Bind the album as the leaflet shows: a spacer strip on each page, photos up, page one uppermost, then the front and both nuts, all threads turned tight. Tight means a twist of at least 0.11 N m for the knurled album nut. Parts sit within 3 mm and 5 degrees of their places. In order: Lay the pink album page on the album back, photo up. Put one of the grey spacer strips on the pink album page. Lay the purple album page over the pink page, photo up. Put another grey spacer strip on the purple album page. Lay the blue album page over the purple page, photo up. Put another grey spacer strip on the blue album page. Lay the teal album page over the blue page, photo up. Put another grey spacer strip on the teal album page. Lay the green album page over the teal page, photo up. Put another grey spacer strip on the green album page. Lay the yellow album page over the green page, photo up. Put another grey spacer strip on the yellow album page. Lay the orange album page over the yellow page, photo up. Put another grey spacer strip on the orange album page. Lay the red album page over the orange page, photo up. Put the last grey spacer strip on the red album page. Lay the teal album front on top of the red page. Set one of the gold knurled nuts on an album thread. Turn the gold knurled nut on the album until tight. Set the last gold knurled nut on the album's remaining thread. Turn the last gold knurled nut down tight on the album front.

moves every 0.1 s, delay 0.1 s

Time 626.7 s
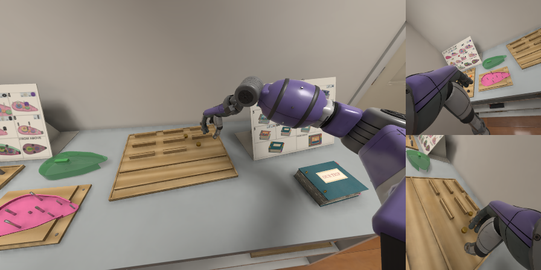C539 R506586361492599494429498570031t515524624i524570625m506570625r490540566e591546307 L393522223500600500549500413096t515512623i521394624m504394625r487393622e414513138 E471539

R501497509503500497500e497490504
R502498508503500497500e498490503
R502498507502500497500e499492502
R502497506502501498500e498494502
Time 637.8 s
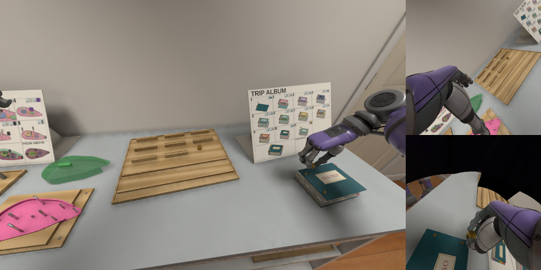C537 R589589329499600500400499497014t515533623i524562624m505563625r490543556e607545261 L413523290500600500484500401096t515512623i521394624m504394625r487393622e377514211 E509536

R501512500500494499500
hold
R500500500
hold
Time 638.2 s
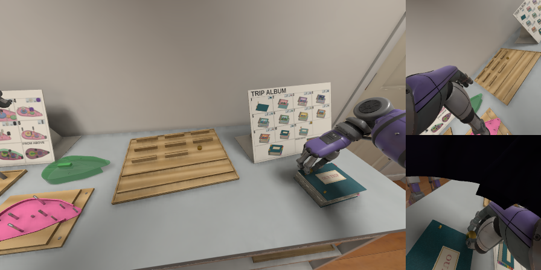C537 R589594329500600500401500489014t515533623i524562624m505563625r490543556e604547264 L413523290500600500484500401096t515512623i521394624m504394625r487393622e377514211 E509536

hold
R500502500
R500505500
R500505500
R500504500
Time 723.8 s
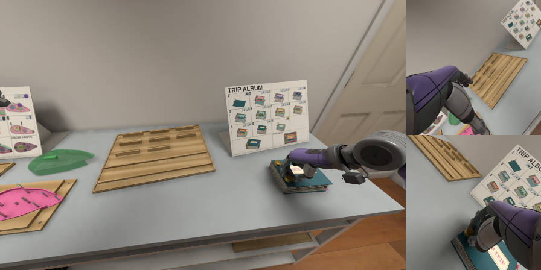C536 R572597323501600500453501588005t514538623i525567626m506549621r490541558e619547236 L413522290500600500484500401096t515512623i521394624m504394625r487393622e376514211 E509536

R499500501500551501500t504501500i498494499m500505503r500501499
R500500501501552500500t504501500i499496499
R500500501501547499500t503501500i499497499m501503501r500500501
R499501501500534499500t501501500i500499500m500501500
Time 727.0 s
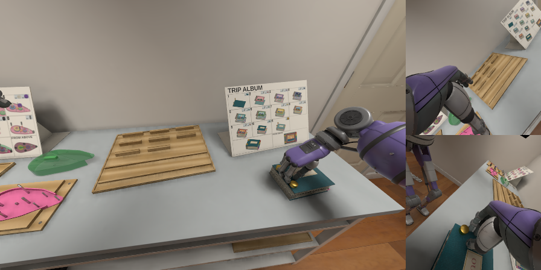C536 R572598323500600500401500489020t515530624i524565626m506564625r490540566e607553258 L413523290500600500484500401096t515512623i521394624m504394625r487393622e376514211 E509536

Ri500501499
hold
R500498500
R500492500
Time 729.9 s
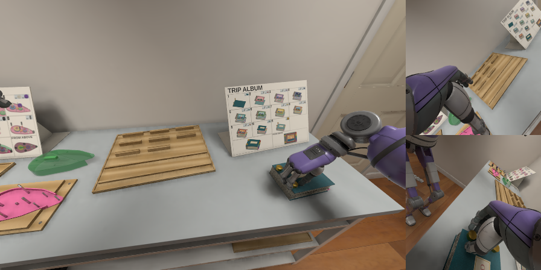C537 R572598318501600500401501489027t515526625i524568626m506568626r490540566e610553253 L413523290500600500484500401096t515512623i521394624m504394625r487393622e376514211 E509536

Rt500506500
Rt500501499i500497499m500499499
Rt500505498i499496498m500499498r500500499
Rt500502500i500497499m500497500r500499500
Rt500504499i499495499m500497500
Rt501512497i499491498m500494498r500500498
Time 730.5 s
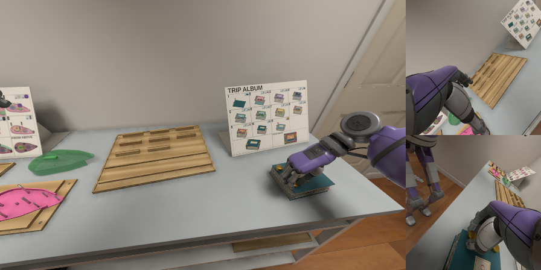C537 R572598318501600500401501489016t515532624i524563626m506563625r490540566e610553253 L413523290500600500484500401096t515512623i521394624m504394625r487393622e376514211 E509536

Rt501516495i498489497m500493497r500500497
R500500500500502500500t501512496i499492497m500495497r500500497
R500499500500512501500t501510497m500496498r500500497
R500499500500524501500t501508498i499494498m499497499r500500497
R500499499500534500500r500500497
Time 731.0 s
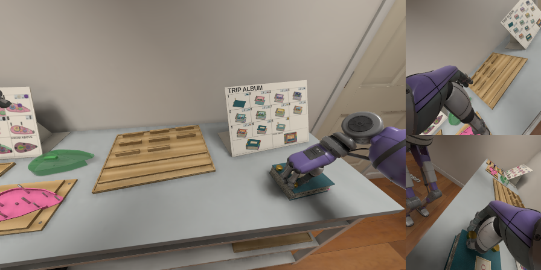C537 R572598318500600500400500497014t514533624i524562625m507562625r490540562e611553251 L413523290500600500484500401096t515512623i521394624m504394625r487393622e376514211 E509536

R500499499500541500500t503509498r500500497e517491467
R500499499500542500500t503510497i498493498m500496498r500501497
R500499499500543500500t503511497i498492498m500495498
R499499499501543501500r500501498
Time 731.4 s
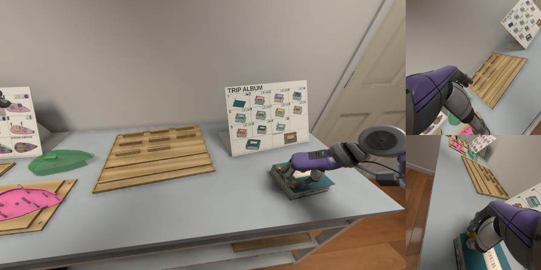C536 R572598318501600499414501551014t514533624i524562626m506562625r490540558e618550239 L413523290500600500484500401096t515512623i521394624m504394625r487393622e376514211 E509536

R499499499501544501500t503510497r500501499
R499499499500542500500
R499499500500543500500t503508498i499493498m500496499r499501499
R499499500501543500500i499494498m500497499r499501499
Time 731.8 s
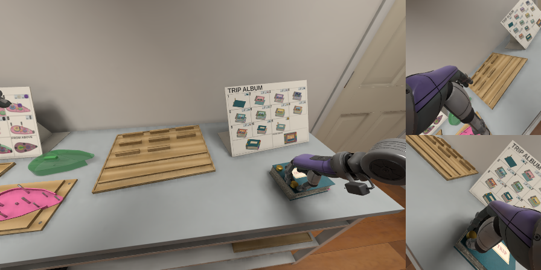C536 R572598317500600499462501593014t515533624i524562626m506562625r490542557e620548231 L413523290500600500484500401096t515512623i521394624m504394625r487393622e376514211 E509536

R499499501501543500500t502507498
R500500501500543499500r500501500e490512525
R500500501500542499500t502506498m500498499r500500501
R500499500500538499500
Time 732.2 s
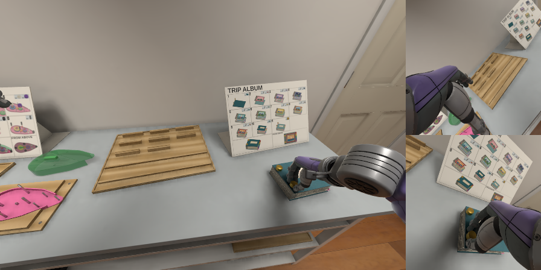C536 R572598317499600500525500597015t515532624i524562626m506562625r489543556e618552237 L413523290500600500484500401096t515512623i521394624m504394625r487393622e376514211 E509536

R500499500499531499500t502505499i499496499
R500499500499518499500t501502500i500499500m500499500
R500499500499504499500t500499500i500501500m500501500r500500499
R500500500500488499500t500499500i500501500
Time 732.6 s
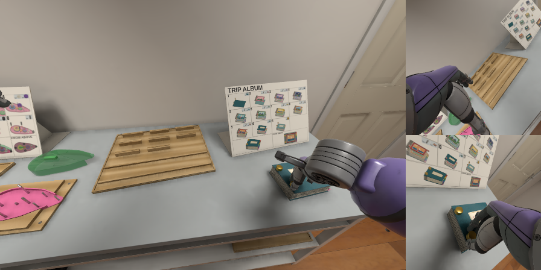C537 R572598317500600500564500577016t515531624i524562626m506562625r489543557e612557247 L413523290500600500484500401096t515512623i521394624m504394625r487393622e376514211 E509536

R501500500500476500500t500498500i500502500m500502500
R501500499499467500500t500498500i500503500m500503500
R501500499499460500500t500497500i500503500m500503500e516482471
R500501499500457500500i500503500r500500502
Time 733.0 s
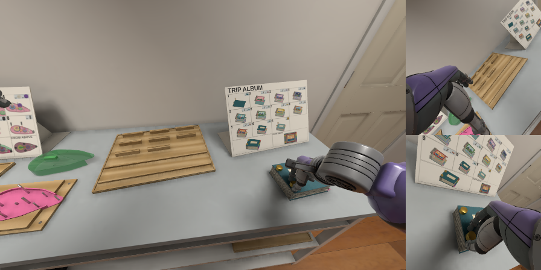C536 R572597317500600500538500593020t515529624i524564626m506564625r489543556e616554241 L413523290500600500484500401096t515512623i521394624m504394625r487393622e376514211 E509536

R501500500500457501500r500499505
R501500500500457501500i499501500m500501500r500499506
R501500501500456501500r500499505
R501500500500458501500r501499505
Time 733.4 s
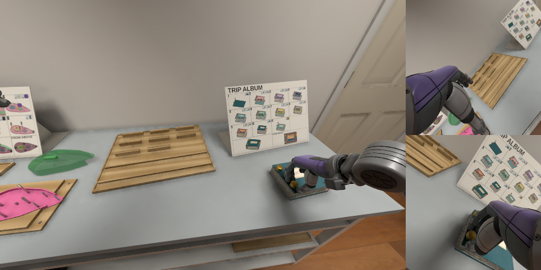C536 R572598317501600499473501596025t515527624i524567626m506566625r489542560e620548232 L413523290500600500484500401096t515512623i521394624m504394625r487393622e376514211 E509536

R501500501500458501500
R501500501500458501500r500499503
R500500501500457501500
R500500501500457500500r500500501e488506530
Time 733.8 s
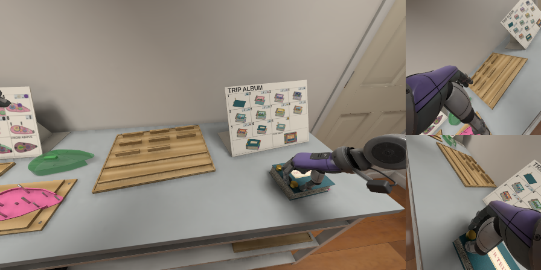C536 R572598317500600500421501562025t515527624i523567626m506567625r490540565e619549236 L413523290500600500484500401096t515512623i521394624m504394625r487393622e376514211 E509536

R499500501500457500500t500503500i500495499m500498500
R499500500500462500500t500505500i500494499m500496500
R500500500500470500500t500505500i500495500m500496500
R501500500500482499500t500501500i500501500m501500500
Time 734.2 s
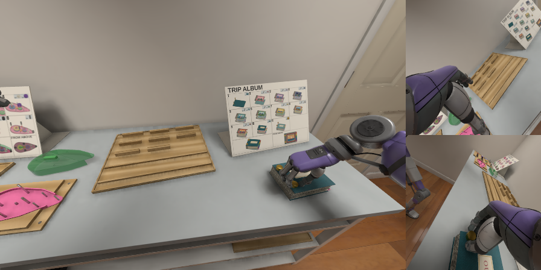C537 R572597318499600500400499505020t515529624i523563625m506565625r490540566e613552249 L413522290500600500484500401096t515512623i521394624m504394625r487393622e376514211 E509536

Rt501511496i499495498m500497498r500500498
Rt502519493i499491496m500493496r500500497
Rt501513496i499493498m500494498r500500497
Rt502516494i499491497m500493497r500500497
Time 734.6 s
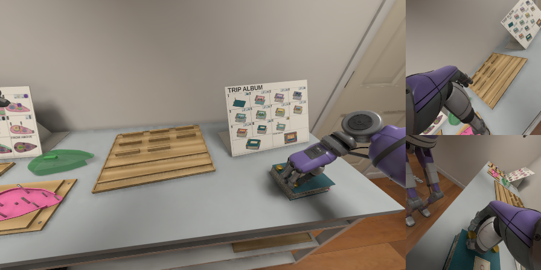C537 R572597318500600500401500489015t515533623i524563625m506563624r490540564e610552253 L413522290500600500484500401096t515512623i521394624m504394625r487393622e376514211 E509536

R499500500500501500500t502517494i498490497m500493497r500500497
R499500500500511500500t502518494i498489497m499492497r500500497
R500499499500523500500t502517494r500500497
R501499499500534500500e516493472
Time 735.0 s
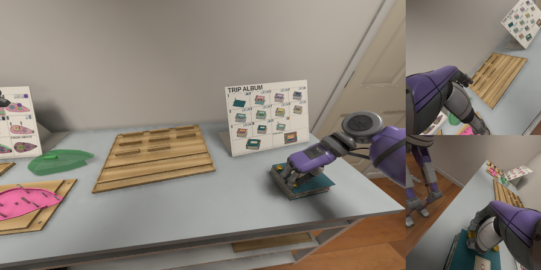C537 R572598318500600500400500496014t515534623i524562625m506562624r490540561e611552251 L413522290500600500484500401096t515512623i521394624m504394625r487393622e376514211 E509536

R501500500500540500500r500501497
R500500500500542500500t503518493
R500500499500543500500t503520493i498488496m500492497
R500500499501543500500r500501499
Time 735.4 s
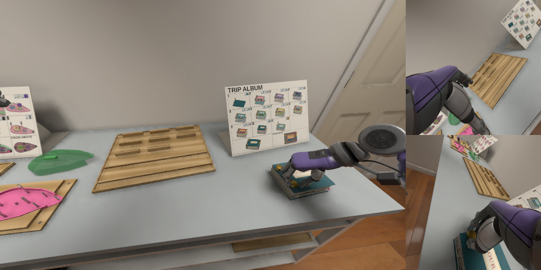C536 R572598318501600499413501549013t514534623i524562625m506561624r490541557e618550239 L413522290500600500484500401096t515512623i521394624m504394625r487393622e376514211 E509536

R500500499501544500500t503519493
R500500500500542500500t503518493i498489496m500493497r500501499
R499500500500542501500t503516494
R499500500501543500500t503516495i499490497m500494498
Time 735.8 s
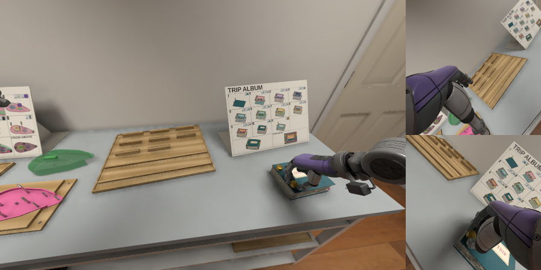C536 R572598317501600499460501592013t514534623i523562625m506562624r490542556e620547232 L413522290500600500484500401096t515512623i521394624m504394625r487393622e376514211 E509536

R499499500501544500500e494509515
R500499500500543500500
R500500501500543500500t504515495
R500500501500539499500t504514495i498491497e484513532
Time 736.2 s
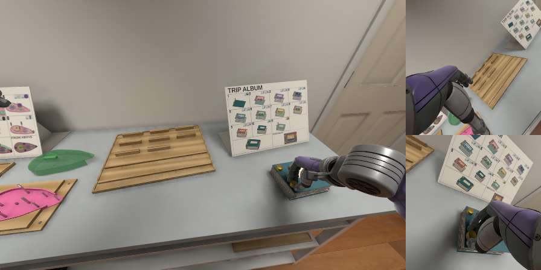C536 R572598317500600500523500597014t514534624i524562625m506562625r490543556e618551237 L413523290500600500484500401096t515512623i521394624m504394625r487393622e376514211 E509536

R499500501499532499500t503511497i498493498m500496498
R500500501499519500500t501504499i499497499m500498499
R500500500499505500500t499500500i501500500m500501500
R500500499499490499500t499499500i501501500m500502500
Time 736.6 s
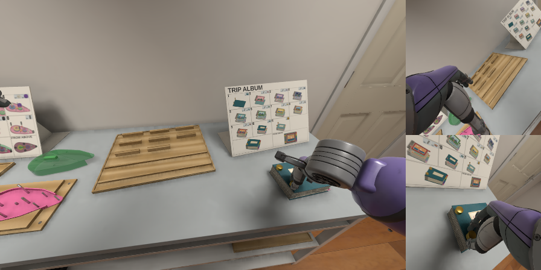C537 R572598317500600500563500577015t515533624i524562625m506562624r490543556e612556247 L413523290500600500484500401096t515512623i521394624m504394625r487393622e377514211 E509536

R500500500500477499500t500499500i500502500m500502500
R501500500500467500500t500498500i500502500m500503500
R501500499500461501500t500498500i500503500
R501500499500458501500i500502500m500501500
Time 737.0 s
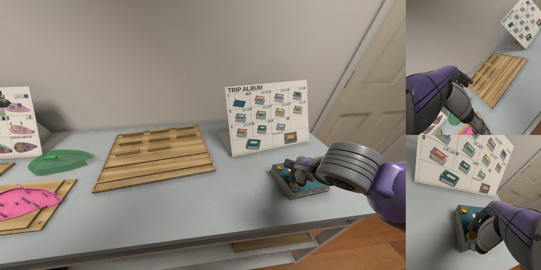C537 R572598317501600500538500592019t514531624i525565625m506564625r490543556e616553241 L413523290500600500484500401096t515512623i521394624m504394625r487393622e376514211 E509536

R501500500500457500500t500498500i499501500r500499504
R501500500500456500500t501498500m500501500r500498506e506486487
R501500500500457501500t501498500r500497507
R501499501500457501500m500501501r500499505
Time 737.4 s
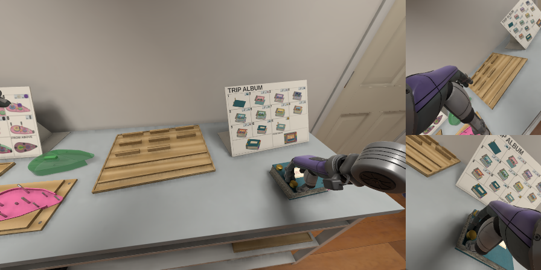C536 R572598317501600499475501597023t514528624i524567625m506566625r490541559e620548232 L413523290500600500484500401096t515512623i521394624m504394625r487393622e376514211 E509536

R501499501500457501500r500500503
R500499502500457501500
R500500501500457501500r500500502
R500500501500457500500
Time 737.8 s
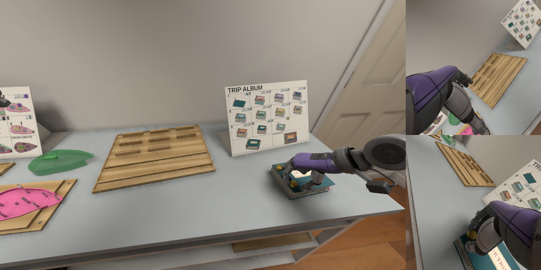C536 R572598317501600500422501563025t515527624i524566625m506567626r490540564e619548236 L413523290500600500484500401096t515512623i521394624m504394625r487393622e376514211 E509536

R500500501500458500500t500501500i500498500m500497500
R500500501500462500500t500504500i500495500m500494500
R500500500500468500500i500495500e486500528
R500500500499481499500t500504501
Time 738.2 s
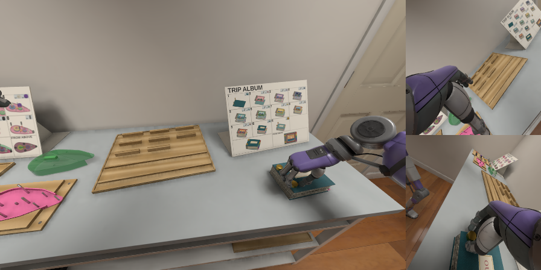C537 R572597318499600501400499507021t515528624i524564625m506564626r490540566e613552249 L413523290500600500484500401096t515512623i521394624m504394625r487393622e376514211 E509536

R500500500499493499500t500502499m500498498
Rt501512496i499494498m500494497r500500498
Rt502518494i498491497m500491496r500500497
Rt501516495r500500497
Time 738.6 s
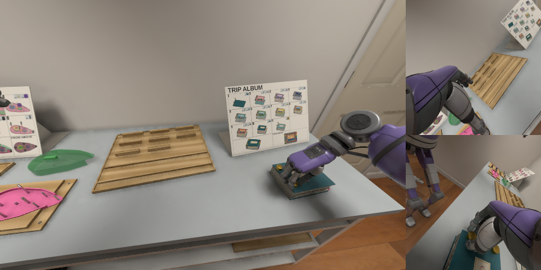C537 R572597318500600500401500489016t515531624i524562625m506562625r490540565e611551253 L413522290500600500484500401096t515512623i521394624m504394625r487393622e376514211 E509536

R500500500500502500500t501516495r500500497
R500500500501512500500t501510497i499495498m500494498r500500497
R501500499501524500500t500509497m500495498r500500497
R501500499500534500500r500500497
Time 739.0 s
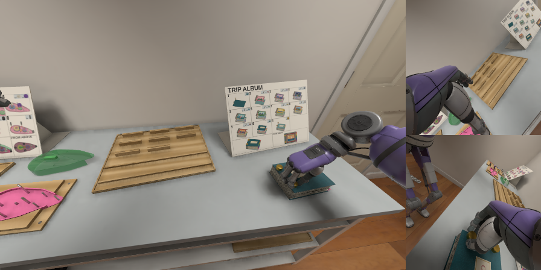C537 R572598318500600500400500496014t515532624i523561625m506561625r490540561e612551251 L413522290500600500484500401096t515512623i521394624m504394625r487393622e376514211 E509536

R501500500500540500500t501511496m500493497r500501497
R501500500500542500500t502514495i499494498m500492496
R500500499500543500500t503517494i499492497m499491496r500501498e512488472
R500500499501543500500t503518494i499491497m499490496r500501499
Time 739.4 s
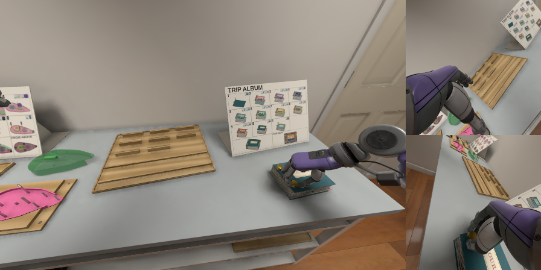C536 R572598318501600500414501550014t514532623i523561625m506562625r490541558e618550239 L413522290500600500484500401096t515512623i521394624m504394625r487393622e376514211 E509536

R500499499501543500500t503520493m499489495r500501499
R500499499501543501500i498491497r500501499
R499500500501542501500r499501499
R499499500500543500500t503519493m500489496
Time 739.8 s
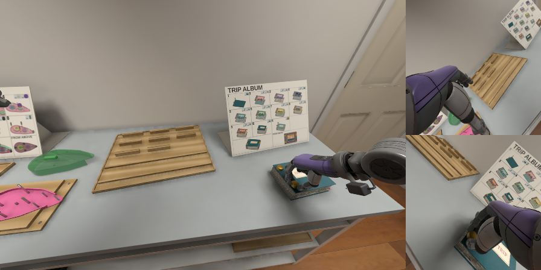C536 R572598317501600500460501592013t515533623i524560625m505562625r490542556e620546231 L413523290500600500484500401096t515512623i521394624m504394625r487393622e376514211 E509536

R499499500500544500500t503518493i499492497m500490496
R499499501501543500500t502517494
R499499501500543499500e487513530
R499499501500538499500t502516495i499493498
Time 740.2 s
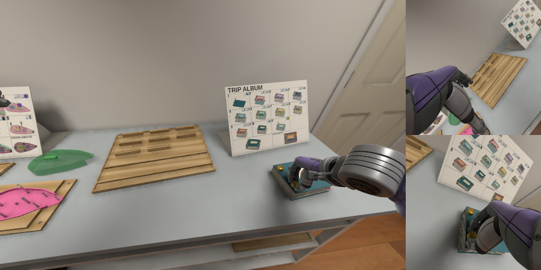C537 R572598317499600500523500597013t515533623i524560624m506562625r489543556e618551237 L413522290500600500484500401096t515512623i521394624m504394625r487393622e376514211 E509536

R499499500500533499500t502513496i499495498m500493497
R500499500500519499500t501505499i500498500m500497499
R500499500499505499500t500499500i500501500m500501500
R500499500499490500500i500501500
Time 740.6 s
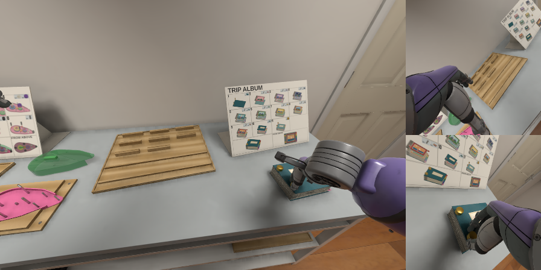C537 R572598317500600501564499577014t515532624i524560625m506562625r489543556e613556247 L413523290500600500484500401096t515512623i521394624m504394625r487393622e376514211 E509536

R500500500500477500500t500499500i500502500m500502500
R501500499500467500500t500499500i500502500m500502500
R501500499500460500500t500499500i500502500m500502500e515483471
R501500500500457500500
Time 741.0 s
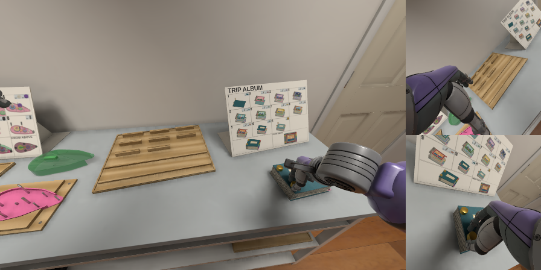C536 R572598317500600500539500592019t515530624i524563625m506564625r489543556e616553241 L413523290500600500484500401096t515512623i521394624m504394625r487393622e376514211 E509536

R501500500500456500500
R501500500500457501500
R501500500500457501500t500499500i500501500m500501500r500499502
R501500501500457501500r500498504
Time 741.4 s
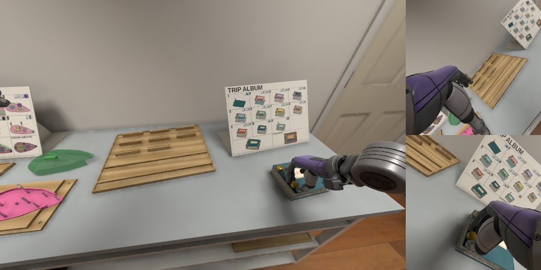C536 R572598317501600499476501597020t515529624i524564625m506565625r489543556e620547232 L413522290500600500484500401096t515512623i521394624m504394625r487393622e376514211 E509536

R500500501500457501500t500498500i500502500r501498506
R500499501500458501500r501499506
R500499501500457500500r500499505
R500500501500456500500m501501500r500500504e488505530
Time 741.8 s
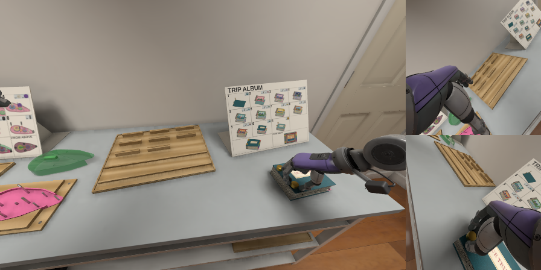C536 R572598317500600500423500564023t515528624i524566625m506566625r490541562e619548236 L413522290500600500484500401096t515512623i521394624m504394625r487393622e376514211 E509536

R500500501500457500500t500501501i500500501m501498500r500500503
R500500500500462500500t500503501i500497501m500495500
R499501500500468500500t500504500i500496500m500495500
R500500500500481499500i499498499m500499499
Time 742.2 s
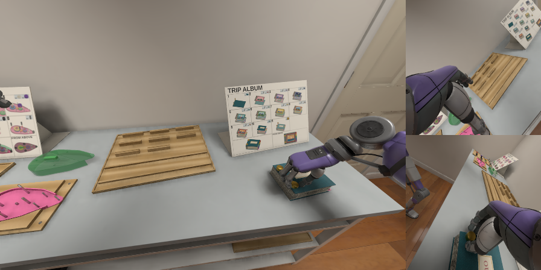C537 R572598318500600500400500506022t515528625i524565626m506564625r490540566e613551249 L413523290500600500484500401096t515512623i521394624m504394625r487393622e376514211 E509536

Rt501513496i499494498m500495498r500500498
Rt502521493i499491497m499492496r500500497
Rt503527490i498487496m499489495r500500497
Rt503525490m499489495r500500497
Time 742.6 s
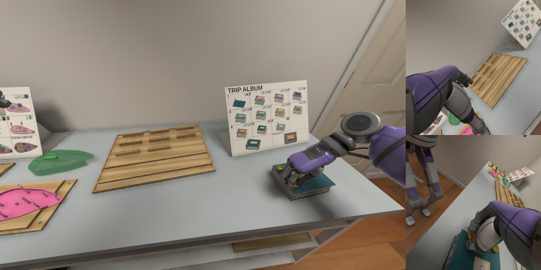C537 R572598318500600500401500489015t515532624i524562625m506561624r490540564e611551253 L413523290500600500484500401096t515512623i521394624m504394625r487393622e376514211 E509536

Rt503524491r500500497
Rt502522492m500490496r500500497
R500500500500503500500t502520493i498489496m501491497r500500497
R500500500500514500500t502518494m501492497r500501497
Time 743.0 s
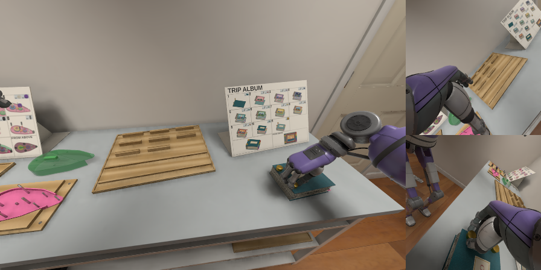C537 R572598318500600500401500489013t515533624i523562625m505561624r490540561e611551253 L413523290500600500484500401096t515512623i521394624m504394625r487393622e376514211 E509536

R500500500500526500500t502516494i499491497m500493497r500501497
R500500500500535500500t501509498i500495499m500496499e516494470
R500500499500540500500r500501498
R500500499500543501500t501509497
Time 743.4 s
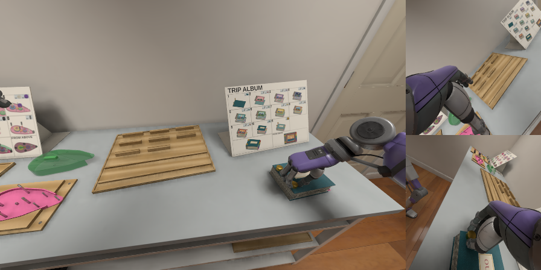C536 R572598318501600500403501523014t515533624i524562625m506561624r490541557e615550245 L413523290500600500484500401096t515512623i521394624m504394625r487393622e376514211 E509536

R500500499500543501500t502510497i498494498m500495498r500501499
R500500499501543500500
R500500500501542500500
R499500500500543500500
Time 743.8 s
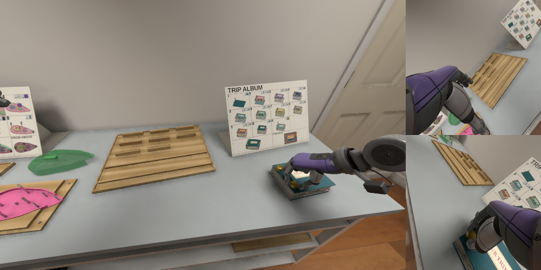C536 R572598317501600500436501577014t514532624i524562625m506561625r490543556e620547233 L413522290500600500484500401096t515512623i521394624m504394625r487393622e376514211 E509536

R499500500500543501500
R499500500500543501500e497504509
R499500500500543500500
R499500501500543499500t504511497r500501500
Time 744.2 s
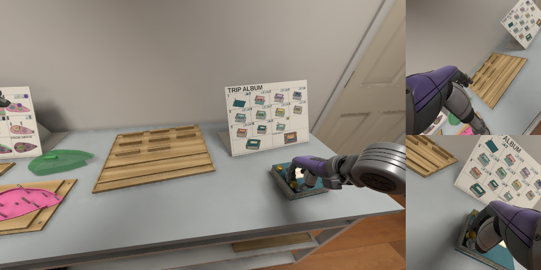C536 R572598317500600500494500600014t514532624i524562625m506561625r490543556e620547233 L413523290500600500484500401096t515512623i521394624m504394625r487393622e376514211 E509536

R500500501500543499500
R500500500500538500500
R500500500500530500500t502508498i499496499m500497499e486508526
R500500500499516499500t500502500i500499500m500499500
